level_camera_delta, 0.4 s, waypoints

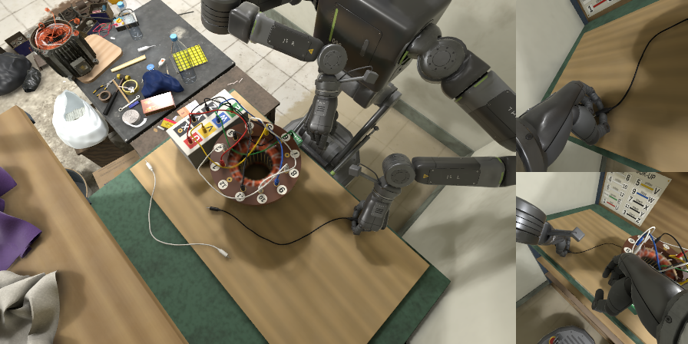R 191 677 363, 30 94 -16, -47 0 -88, 14, tips 18 26 107, 17 68 108, 6 43 74, -10 40 66, -22 39 60. L 278 817 155, -14 99 3, 22 0 98, 2, tips 18 -34 107, 19 -56 108, 6 -45 64, -10 -43 57, -22 -42 51. Base. Camera 832, -2 93 37, 100 2 0

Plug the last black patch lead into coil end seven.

R500500499500500500501t500499500i500500500m501500499r500500500l500500500 L500500500500500500504t500503500i499497499m500500499r500500500l500500499 B500500499
